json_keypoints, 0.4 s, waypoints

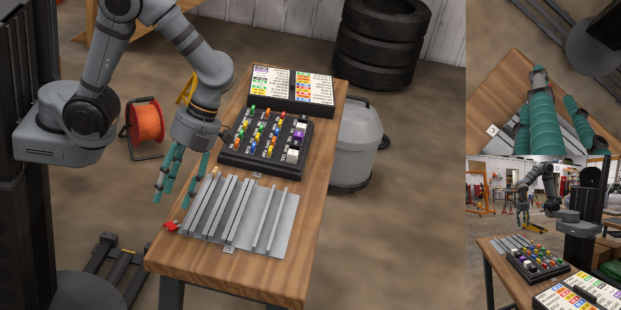R 361 -219 95, -23 -24 -94, -95 26 16, 60. Base. Camera 499 -1274 927, -1 83 -55, 99 8 11
{"arm": {"points": [388.4, -190.2, 207.8, 399.0, -229.2, 87.9, 322.8, -208.3, 101.1]}, "base": [0.0, 0.0, 0.000]}

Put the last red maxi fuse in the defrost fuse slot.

{"arm": {"points": [352.3, -226.0, 157.3, 383.2, -234.5, 37.2, 320.4, -217.1, 37.5]}, "base": [0.0, 0.1, 0.000]}
